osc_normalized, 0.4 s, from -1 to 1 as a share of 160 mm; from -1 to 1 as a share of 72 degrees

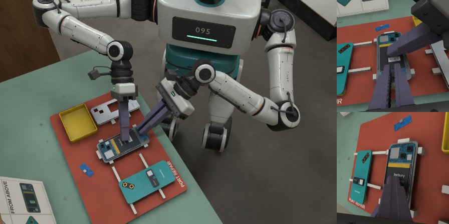R 504 -166 48, 69 21 -69, -53 -50 -68, 0. L 469 -119 56, 53 -58 -61, -74 -67 0, 8. Camera 931 60 870, -55 -12 -83, -23 97 1

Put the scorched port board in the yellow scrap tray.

[0.000, 0.000, 0.000, 0.000, 0.000, 0.000, 1.00, 0.000, 0.000, 0.018, 0.000, 0.000, 0.000, 0.99]
